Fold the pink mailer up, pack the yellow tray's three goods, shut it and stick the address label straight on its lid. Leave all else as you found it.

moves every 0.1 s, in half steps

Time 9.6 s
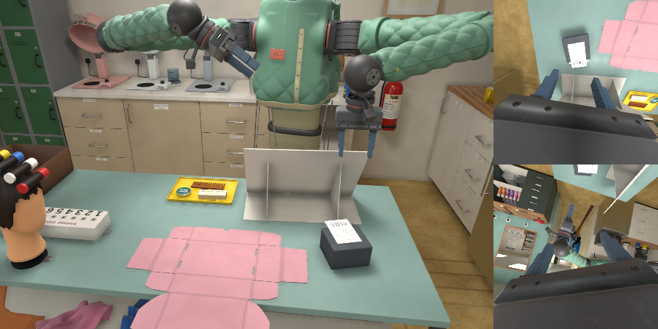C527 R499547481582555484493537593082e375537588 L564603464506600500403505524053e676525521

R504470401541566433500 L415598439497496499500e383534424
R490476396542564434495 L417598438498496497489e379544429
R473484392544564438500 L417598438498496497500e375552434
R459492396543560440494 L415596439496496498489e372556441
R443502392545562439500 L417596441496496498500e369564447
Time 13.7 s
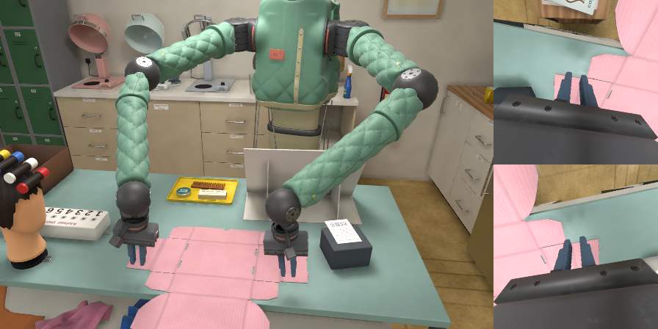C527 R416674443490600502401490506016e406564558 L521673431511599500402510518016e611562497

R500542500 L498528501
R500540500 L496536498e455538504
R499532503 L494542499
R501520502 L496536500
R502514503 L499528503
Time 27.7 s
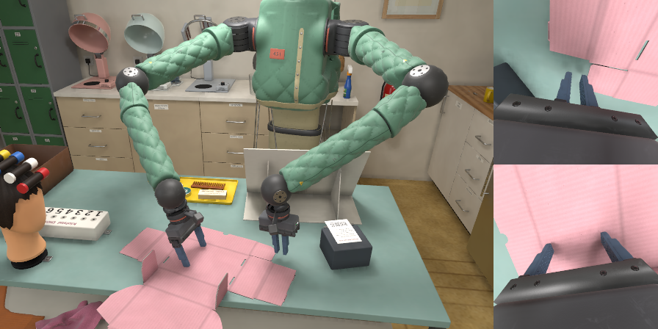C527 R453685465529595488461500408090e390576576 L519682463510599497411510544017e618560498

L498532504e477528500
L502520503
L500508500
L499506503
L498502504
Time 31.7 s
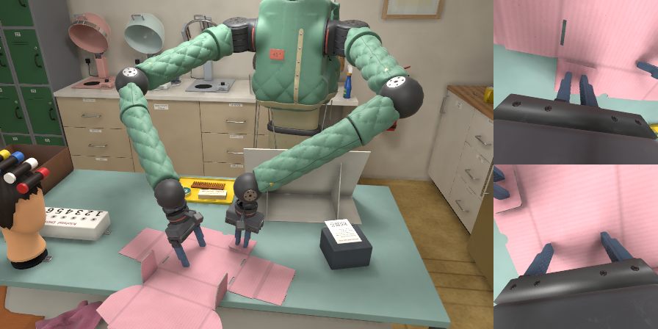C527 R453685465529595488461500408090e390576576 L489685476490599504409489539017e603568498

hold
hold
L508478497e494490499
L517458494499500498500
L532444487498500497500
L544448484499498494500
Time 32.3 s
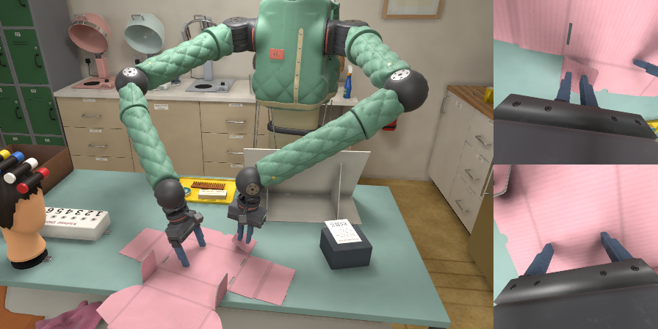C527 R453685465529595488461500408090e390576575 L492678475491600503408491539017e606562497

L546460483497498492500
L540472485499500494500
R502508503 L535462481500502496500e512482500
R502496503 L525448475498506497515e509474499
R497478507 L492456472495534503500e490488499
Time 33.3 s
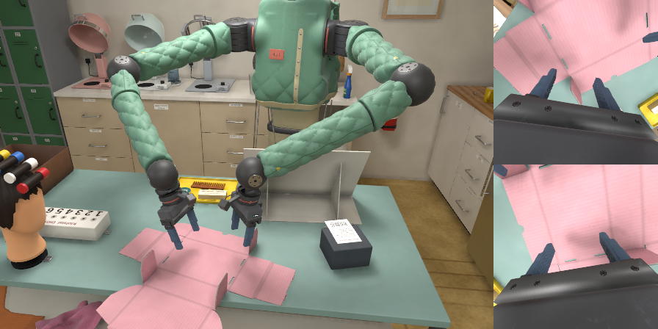C527 R448669468528595487459500409085e382565581 L486666463483598502461492592070e607559497

R469450526506530506480e486472511 L440518483490590518519e449568508
R465470535510554508500e487470510 L445520487490588518500e444570509
R458488547515574512481e491470508 L450522488491586520500e446570512
R455496553518584515500e495474503 L463532493492564514500
R452498556518588515500e499478498 L478546495495532508500
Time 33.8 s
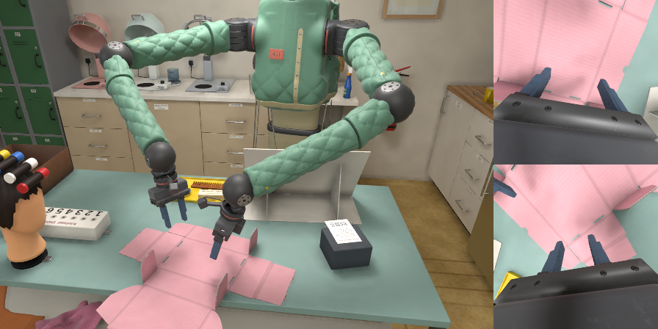C527 R437663477513598486419502441046e376554587 L472673459472595512535499594089e597572499

R452500560518592515480e498484501 L490552499
R448502568519600516500e498490501 L497546499
R448506572519598516490e500494500 L501536502
R459522575517582516500 L504526502
R470534570514560510500 L503512501
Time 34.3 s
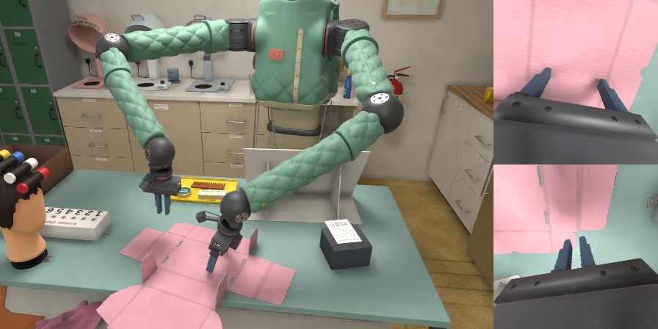C527 R424665495493600500402493521016e372549592 L470684458472595512539500592089e593580501

R486544558508530505500 L504512502
R496538543 L501510502
R503522524501502502500 L503510501
L503514501
hold
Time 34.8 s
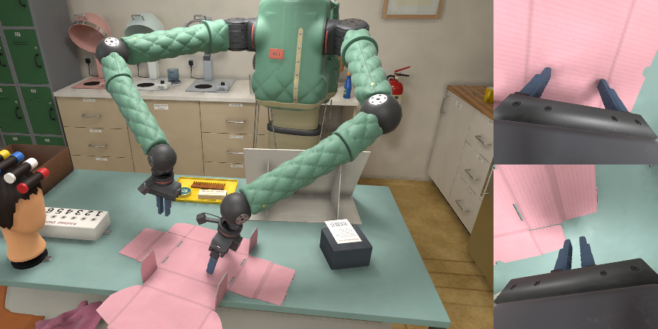C527 R422673504491599505407490534016e370553594 L470686459472595512539500592089e592581501

hold
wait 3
R503496501
hold
hold
R503500501
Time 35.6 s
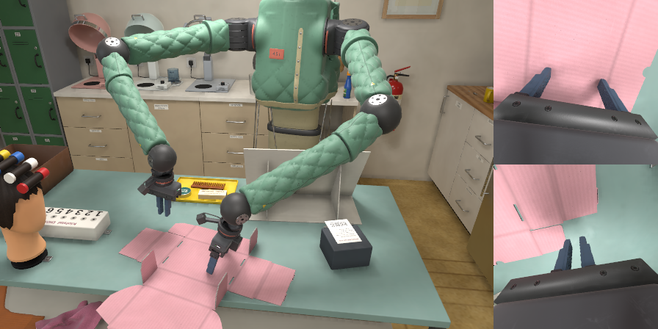C527 R422673504491599505406489534016e371553594 L470686459472595512539500592089e592581501

R503518501
R501538502e517528478
R499550503e519534477
R498546501e516530481
R501536502
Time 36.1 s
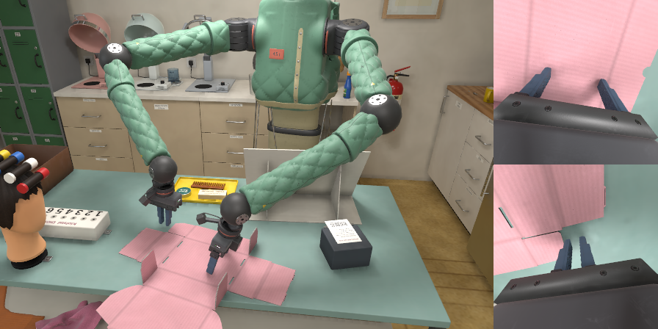C527 R422684504491599505406490534016e373558592 L470686459472595512539500592089e592581501

R504518502
R503508501
R503504501
R506502499
R509500499
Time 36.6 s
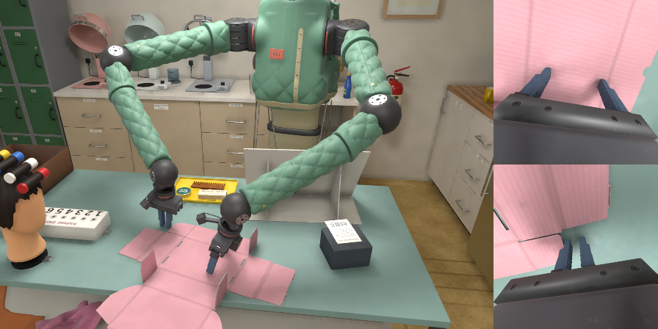C527 R422686504491599505406489534015e373560591 L470686459472595512539500592089e592582501

R511498498
R511498498498500501500
R508496497484500505500
R504492500470500509500
R504490500464498510500e487500520
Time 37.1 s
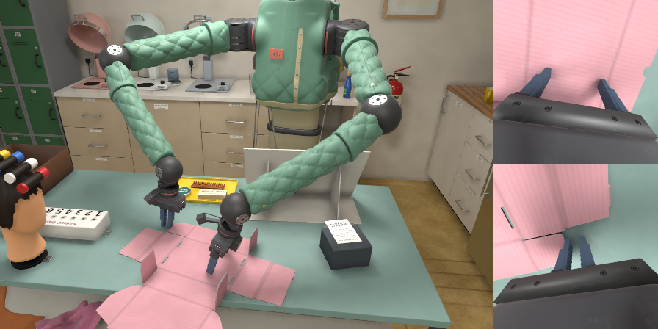C527 R423686503486599491407490536015e372559593 L470686458472595512539500592089e592582501

R506490501463500509500e488504519
R507492503471508502500
R509494506478516495500
R508486505488512491500
R508476502494504490500
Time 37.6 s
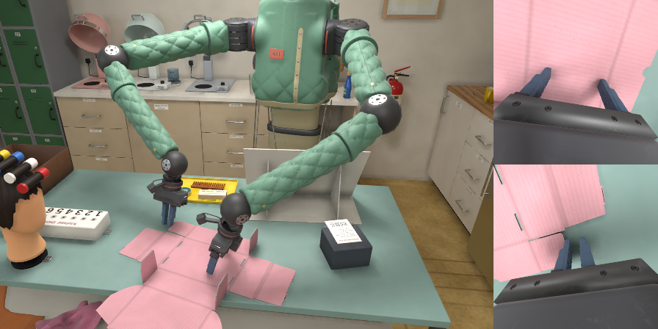C527 R423685503484595473410497544015e368560600 L471686458472595512539500592089e592581501

R513468499497496488500
R517466497498494485500
R520466495496494482500
R524468492495494480500e495494508
R527472490495492477500
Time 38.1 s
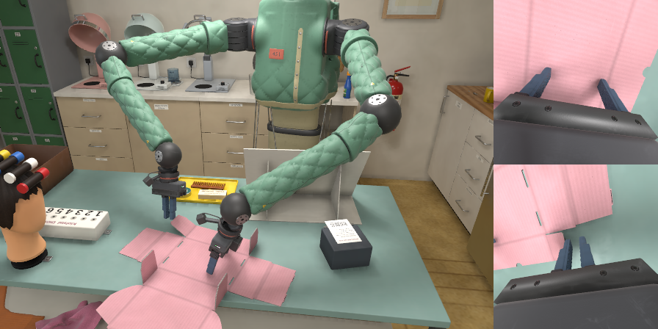C527 R427676502500595469409513540015e364558606 L471686458472595512540500592089e592581501

R532476487495490477500
R534484486499490484500
R535490485505494492500
R542490481511496498500
R546490483514496500500e535498438
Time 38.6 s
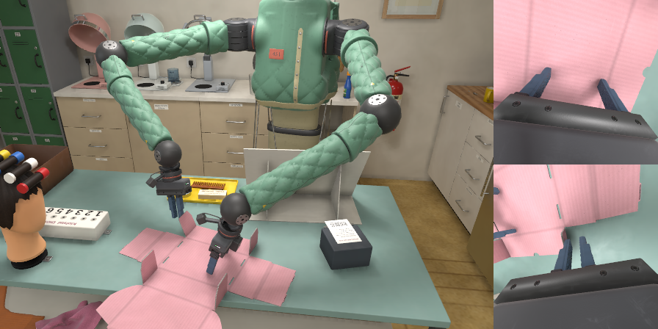C527 R436673498511596474409520535015e366557603 L471686458472595512540500592089e592582501

R546496483517498501500e537496437
R543502485516500499500e539506438
R541508486515500498500
R537512487513500499500
R535520488513502502500
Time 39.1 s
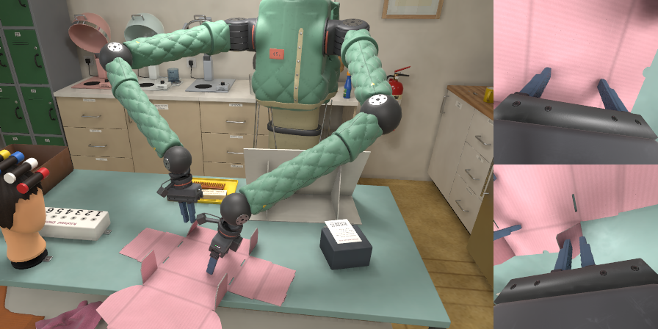C527 R447675494512598487409516537016e374557590 L471686458472595512540500592089e592581501

R533526489513502502500
R525528491510500501500
R519526493510500501500
R514524496e529520468
R511522498
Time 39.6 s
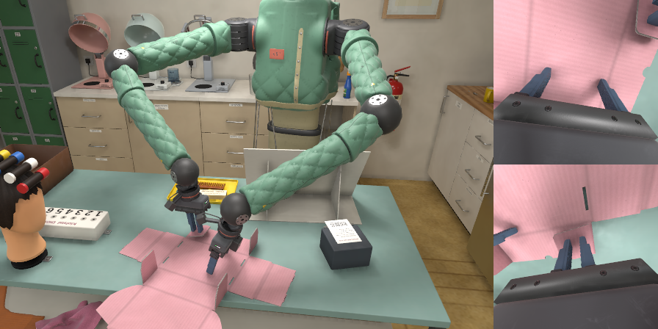C527 R452682491511599495409512539016e381561582 L471686458472595512540500592089e592581501

R506514499499500503500
R504510500500500504500
hold
hold
hold
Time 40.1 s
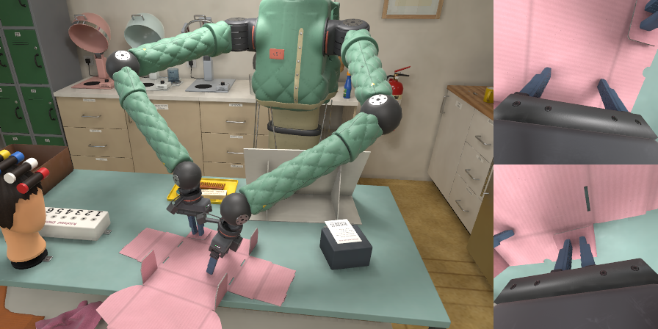C527 R452685491510599496408511539016e382562580 L471686458472595512540500592089e592581501

R496478505
R489456509
R473444514502502503500
R462448519504500507500e485470514
R459460518504500507500e488478512
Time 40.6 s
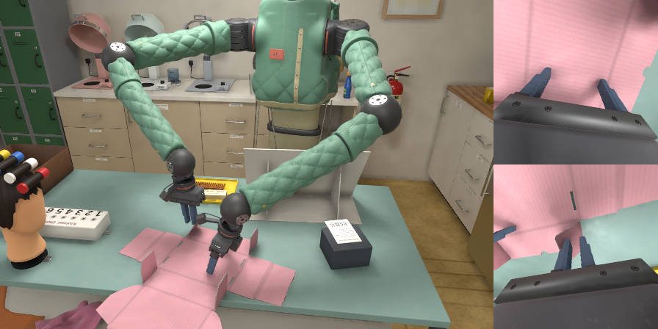C527 R447675494507600497408508539016e378556584 L471686458472595512540500592089e592581501

R468478517503500505500e492490510
R470484523501500506500e490492514
R472486531500500507493e490494514
R486490539498500508500e490490514
R507496542497500507490
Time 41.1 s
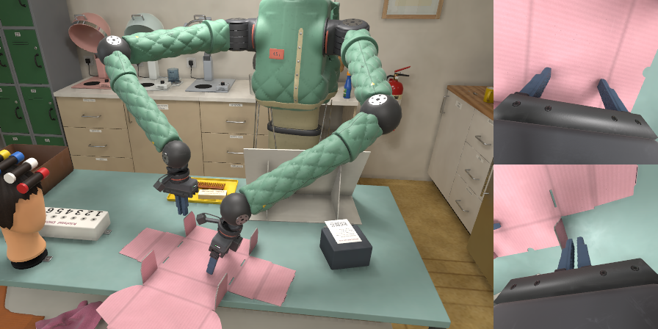C527 R439671502501600496408502539001e373551590 L471686458472595512540500592089e592581501

R517500543496500505500
R521502541496500505495
R521504530496500505500
R521502515
R524500501
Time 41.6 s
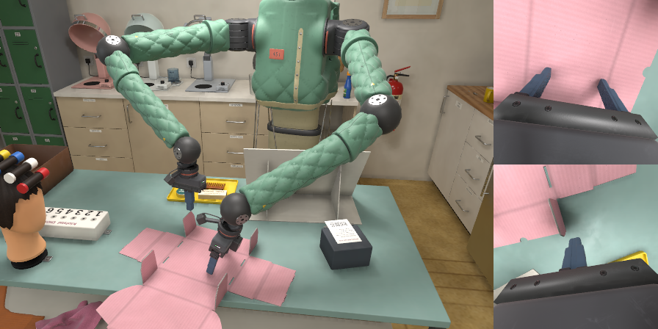C527 R444672509498600493408501539000e372551592 L471686458472595512540500592089e592582501

R527498490e524504466
R529498487e524504466
R527496483
R514498484
R502498485
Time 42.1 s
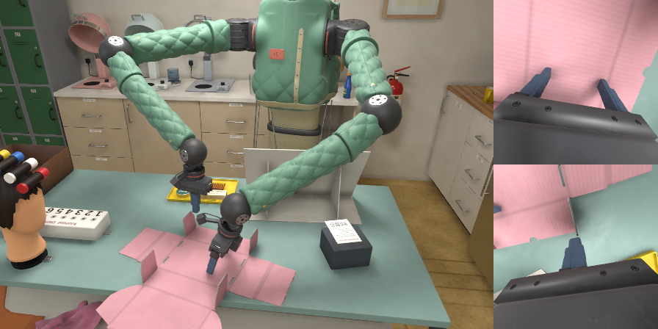C527 R449672505498600494408501539000e375551587 L471686458472595512540500592089e592582501

R495494484
R493488485
R493484481
R492484479
R490482473
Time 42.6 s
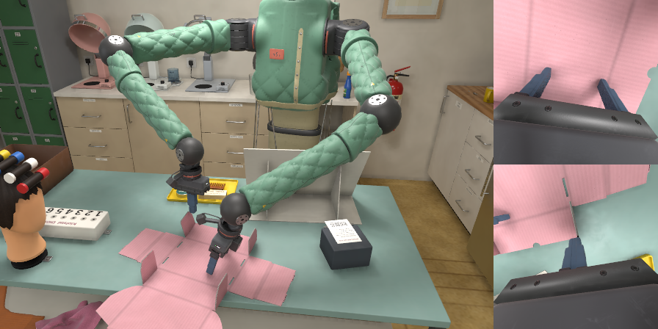C527 R447669500498600494408501539000e376550586 L470686458472595512539500592089e592582501

R488484470
R488486465e517496478
R486488462e519502477
R484494458e519508477
R483500461498500501500
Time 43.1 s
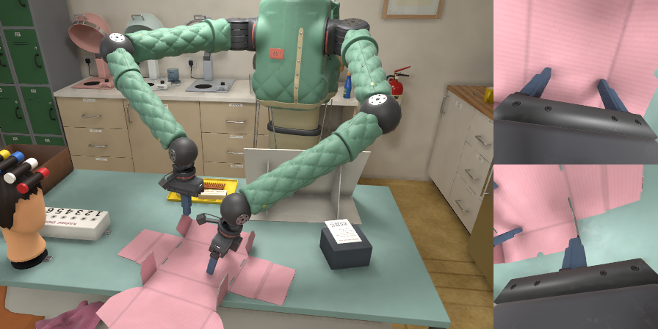C527 R444665492498600494408501539000e378548584 L470686458472595512538500592089e592581501

R484506463
R484510463
R486516466
R486518469
R488520472
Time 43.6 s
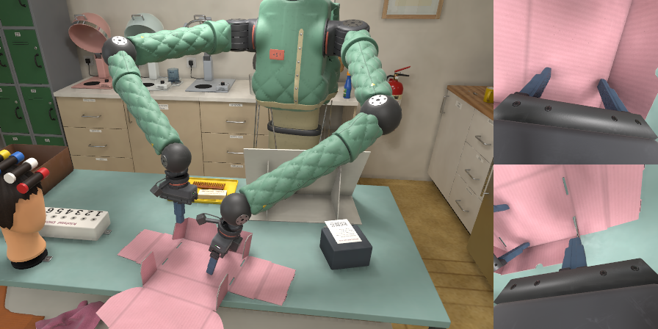C527 R440666482498600493408500539000e381551580 L470686458472595512538500592089e592582501

R490522476
R490524480e525524473
R491526482
R494528487
R497526495
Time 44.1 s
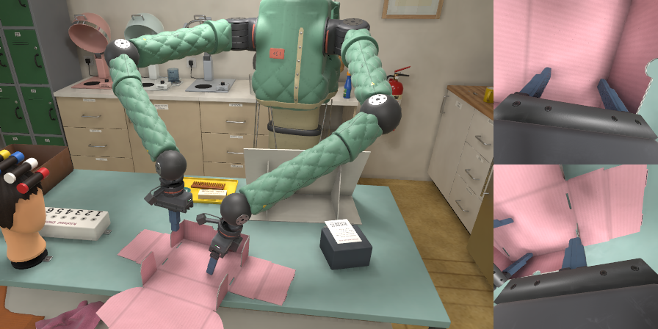C527 R437669475497600493408500539000e384552577 L470686458471595512538500592089e592581501

R499522503
hold
hold
hold
R504496514
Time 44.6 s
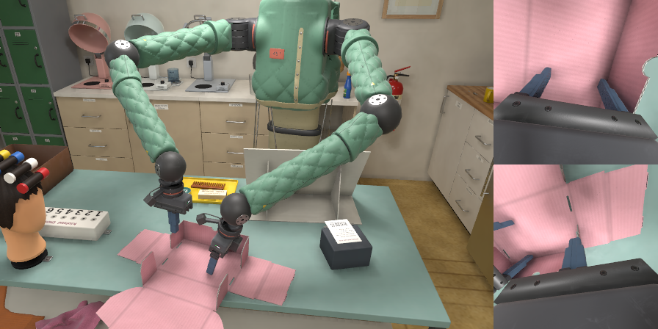C527 R437669475497600492408500539000e384553577 L470686458471595512538500592089e592581501

R505476516
R503462508
R499454494
R486466462e524498474
R471482431498500501500e541510456
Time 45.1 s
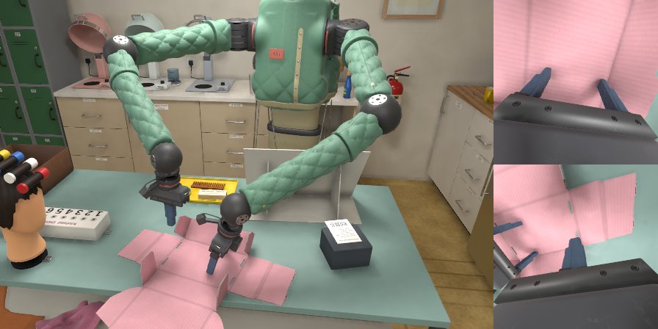C527 R435661471498600493408501539000e383549577 L470686458472595512538500592089e592581501

R465492409
R458494401497500502500
R457498400
R456496398497500502500e578542435
R460498409497500502500
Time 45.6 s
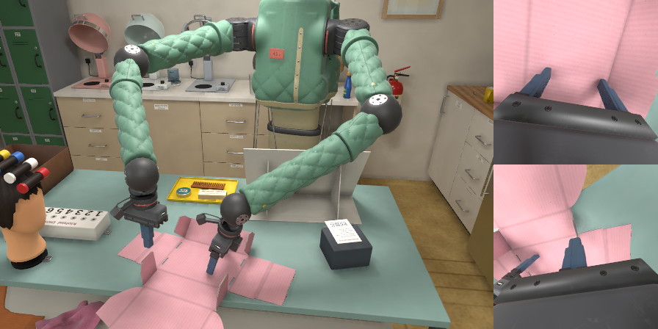C527 R424661447497600492408501539000e396555566 L470686458472595512538500592089e592581501

R469500423
R479518452
R491536477
R497544495
R500542504
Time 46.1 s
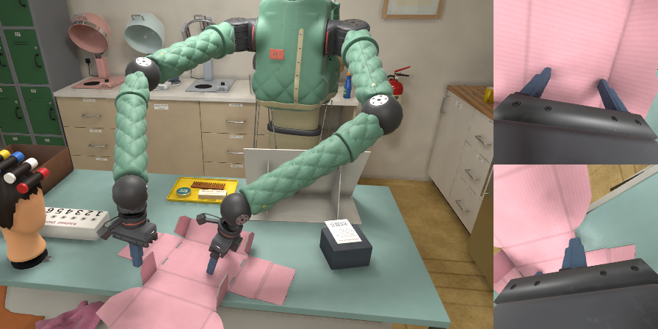C527 R419669435497600491408500539000e406564559 L470686458471595512538500592089e592581501

R505528511
R508510516e519516493
R510496520497500502500
R512490523495500503500
R512488528495500503500
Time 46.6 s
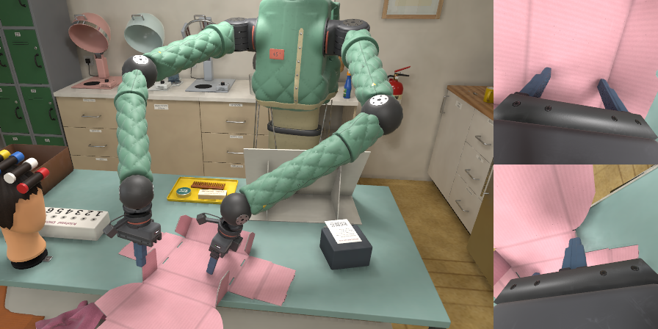C527 R421669438495599487408500539000e403563561 L471686458472595512539500592089e592581501

R513486529495500503500
R516488533495500503500
R517488534492500503500
R519490538492500503500
R519492542492500503500e486490511
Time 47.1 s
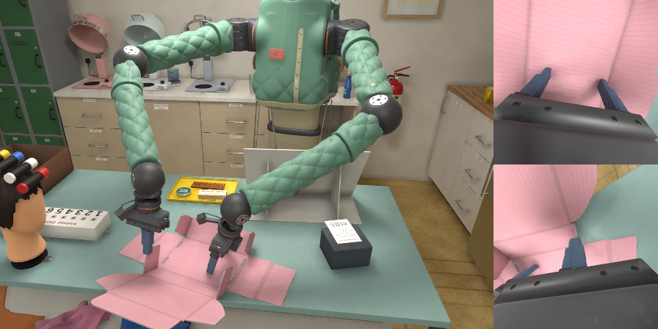C527 R424665446491597479408500539000e394556567 L471686458472595512540500592089e592581501

R520496544493500504500
R519500542493502504500
R521506541491500505500
R518510541490500504500
R518514541492500503500
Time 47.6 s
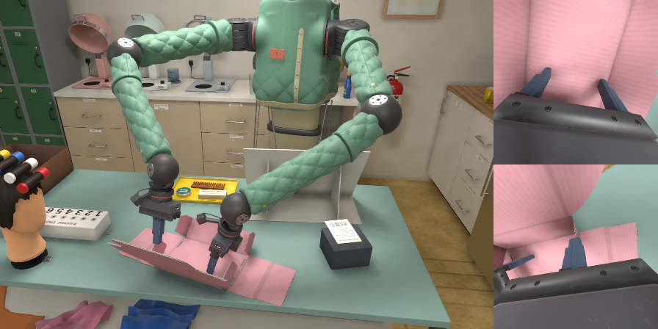C527 R428665456487595470408500539000e388551573 L471686458472595512540500592089e592581501

R516516537492500503500e496510505
R516518533492500503500e500512500
R515520528493500504500e503514498
R514522527493500504500
R511522521495500503500
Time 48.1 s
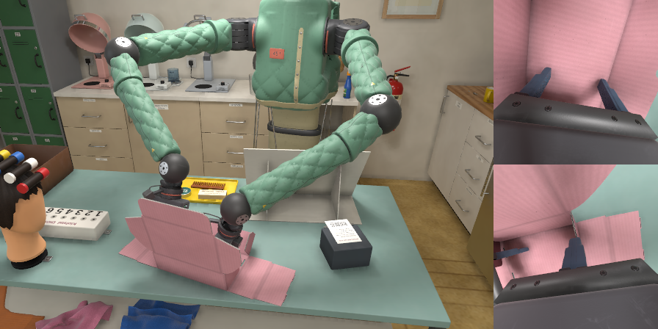C527 R432669463484592463408500539000e385551576 L471686458472595512540500592089e592581501

R508522521
R505518511
R503516508500500500500
R502518503
hold
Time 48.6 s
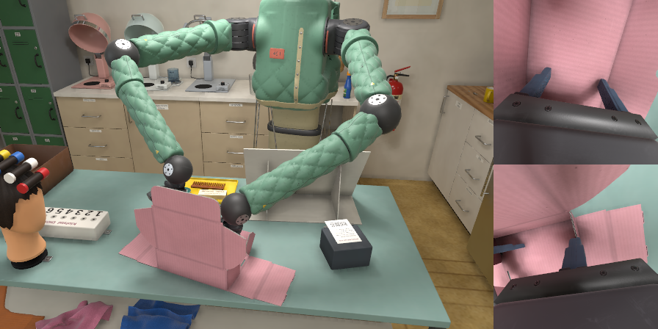C527 R433671465484591462408500539000e384553577 L471686458472595512540500592089e591582501

hold
R499516503502500499500 L501492506497498495500
L503466512494498487500
L502426518490500480500e475440487
L506400522490500476500e474416485
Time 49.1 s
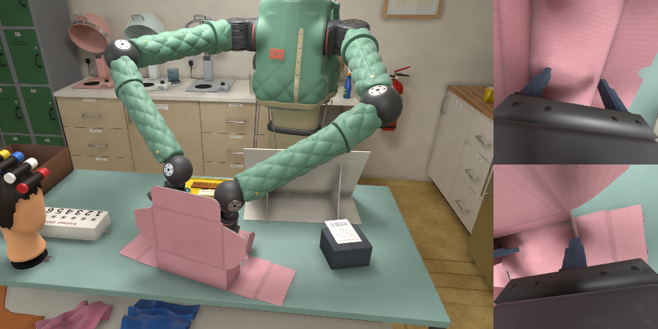C527 R433671465484591462408500539000e384552577 L471676461482598507539501592089e590574499

L521402522490500476500e480416487
L541418521490500476503
L573448519493500481500
L596472514496500486500
L593498510499500491500e553490498
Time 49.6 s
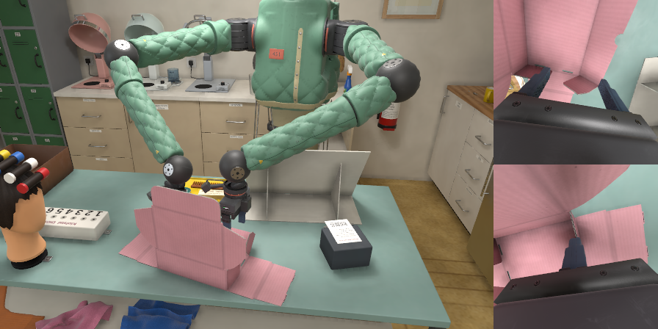C527 R433671465484591461408500539000e384553577 L487662465498600500539501592092e598556497

L568510507499502494500e533498501
L536526506e506516501
L511534503501500497488
L499520494
L493496485500500500481
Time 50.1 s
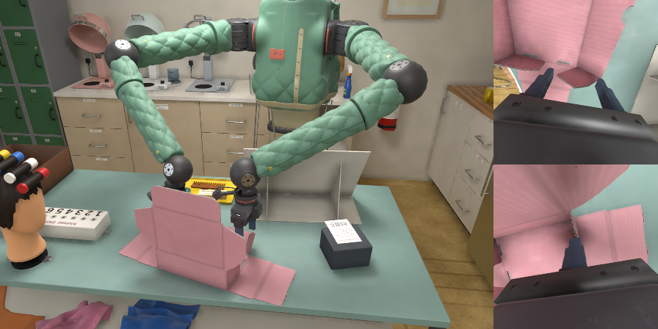C527 R433671465484591462408500539000e384553577 L492668465500600500540500592071e602557497

L492486479
L492490479500500500488
L491494477
L491498477500500500489
L490502476
